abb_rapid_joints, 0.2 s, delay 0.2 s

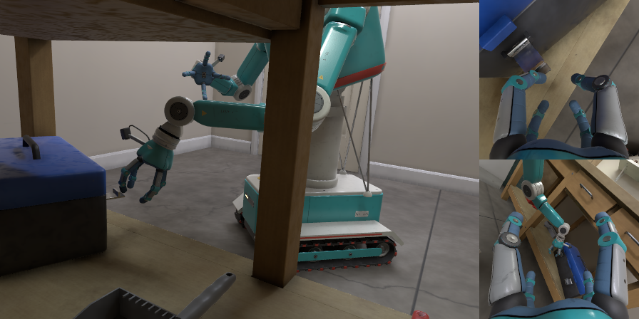R joints 30 39 -25 120 107 -45 27, 406 -46 358, 3 100 -7, 100 -3 2, 126, tips 0 -73 123, 72 0 123, 0 72 123, -72 0 123. L joints 38 27 -9 77 23 -65 134, 617 341 88, 45 -1 -89, 44 -87 23, 53, tips 0 33 123, 34 0 123, 0 -33 123, -33 0 123. Torso joints 87. Camera 596 1187 366, -25 -94 -22, -97 24 6
T_ROB_R: MoveAbsJ [30.1,39.3,-25.3,120.0,107.1,-45.0,26.6], vmax, fine, tool0;
T_ROB_R: g_MoveTo 126.1;
T_ROB_R: Set_thumb [0.0,-72.5,123.2];
T_ROB_R: Set_index [72.4,0.0,123.3];
T_ROB_R: Set_middle [0.0,72.4,123.3];
T_ROB_R: Set_ring [-72.4,0.0,123.3];
T_ROB_L: MoveAbsJ [38.3,27.4,-9.1,77.0,22.8,-64.8,133.7], vmax, fine, tool0;
T_ROB_L: g_MoveTo 52.9;
T_ROB_L: Set_thumb [0.0,33.1,123.1];
T_ROB_L: Set_index [34.1,0.0,123.0];
T_ROB_L: Set_middle [0.0,-33.2,123.1];
T_ROB_L: Set_ring [-33.4,0.0,123.3];
Set_torso [87.0];

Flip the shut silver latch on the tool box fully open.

T_ROB_R: MoveAbsJ [30.2,39.4,-25.3,120.1,107.0,-45.0,26.7], vmax, fine, tool0;
T_ROB_L: MoveAbsJ [29.6,29.5,-8.7,99.4,21.4,-76.9,140.4], vmax, fine, tool0;
T_ROB_L: g_MoveTo 104.2;
T_ROB_L: Set_thumb [0.0,62.6,123.2];
T_ROB_L: Set_index [63.2,0.0,123.5];
T_ROB_L: Set_middle [0.0,-62.5,123.2];
T_ROB_L: Set_ring [-62.7,0.0,123.4];
